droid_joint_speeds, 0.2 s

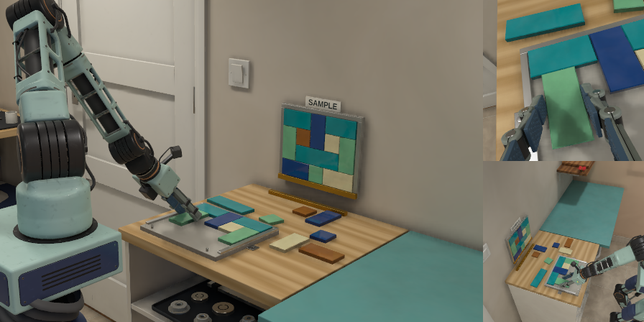R joints -65 50 -39 128 2 -22 -135, 531 179 37, 67 -1 -75, -2 -100 0, 48. Torso joints 378. Base. Camera -573 -982 640, 72 63 -28, 66 -75 2

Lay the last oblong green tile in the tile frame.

[0.05, -0.02, 0.03, 0.01, -0.06, -0.03, -0.01, 0.58, 0.000, 0.000, 0.000, 0.00]
